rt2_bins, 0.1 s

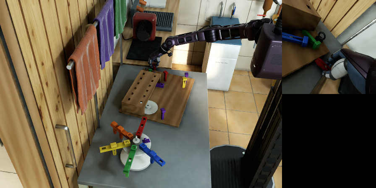R 643 -323 15, 0 0 -100, 98 20 0, 14, tips 13 25 105, 20 51 106, 6 52 106, -8 34 56, -18 33 50. Base. Camera 519 1238 1093, 10 -76 -65, -99 -15 2

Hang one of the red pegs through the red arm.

0 128 128 137 128 128 128 255 129 133 126 127 126 128 127 126 127 128 128 127 128 128 127 128 128 128
